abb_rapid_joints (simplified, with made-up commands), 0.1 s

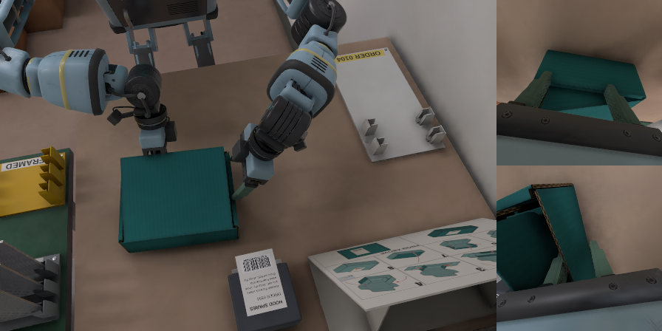R joints 119 22 -100 101 64 -79 1, 552 -63 44, 38 -4 -93, -92 12 -38, 33. L joints 107 20 -68 60 92 -86 -63, 640 97 89, -6 -42 -91, 99 -16 1, 85. Torso joints 357. Base. Camera 1015 36 799, -48 11 -87, 23 97 0
T_ROB_R: MoveAbsJ [119.1,21.6,-100.4,101.2,63.8,-78.7,1.4], v10, fine, tool0;
T_ROB_R: g_MoveTo 33.5;
T_ROB_L: MoveAbsJ [107.1,20.1,-68.2,59.8,92.4,-85.9,-62.9], v10, fine, tool0;
T_ROB_L: g_MoveTo 84.8;
Set_torso [357.4];
Set_base [0.0,0.0,0.0];

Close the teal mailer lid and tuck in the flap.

T_ROB_R: MoveAbsJ [120.6,21.9,-98.4,101.9,67.3,-80.8,0.5], v150, fine, tool0;
T_ROB_R: g_MoveTo 33.7;
T_ROB_L: MoveAbsJ [107.1,19.7,-68.4,58.9,92.4,-86.4,-63.1], v40, fine, tool0;
T_ROB_L: g_MoveTo 84.9;
Set_base [-0.1,-0.1,0.0];
